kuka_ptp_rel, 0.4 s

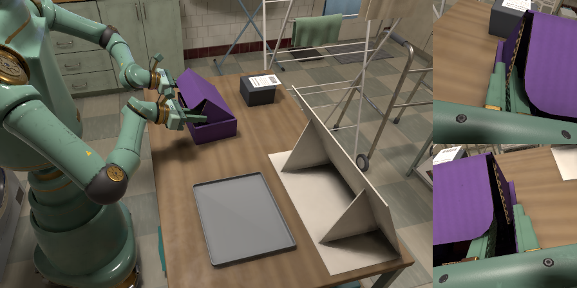R joints 47 41 -75 119 6 -86 107, 534 -148 111, 94 3 -34, 4 -100 2, 22. L joints 60 24 -89 107 14 -100 121, 550 60 104, 94 0 -33, -1 -100 -2, 2. Torso joints 345. Base. Camera 324 -924 726, 24 70 -68, 95 -32 0

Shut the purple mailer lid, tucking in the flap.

R: PTP_REL {A1 4.71, A2 8.80, A3 5.95, A4 11.66, A5 28.60, A6 -8.87, A7 -10.75}
R: GRIP(62.0)
L: PTP_REL {A1 0.06, A2 0.03, A3 0.12, A4 0.12, A5 0.12, A6 -0.06, A7 -0.11}
L: GRIP(0.8)
SET_torso({t1 -1.0})
